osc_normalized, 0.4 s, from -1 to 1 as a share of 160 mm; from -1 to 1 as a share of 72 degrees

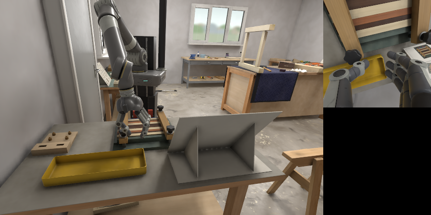R 612 168 963, -2 16 -99, -10 98 16, 46, tips 0 -34 175, 30 35 178, 0 35 178, -30 35 178. Base. Camera 1248 400 1353, -91 -16 -37, -18 98 3

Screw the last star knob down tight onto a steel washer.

[-0.058, -0.293, -0.001, -0.006, 0.001, 0.106, 0.33, 0.000, -0.016, 0.002, 0.000, 0.000, 0.000, 0.000, 0.000, 0.000, 0.000, 0.000, 0.000, 0.000, 0.000, 0.001]
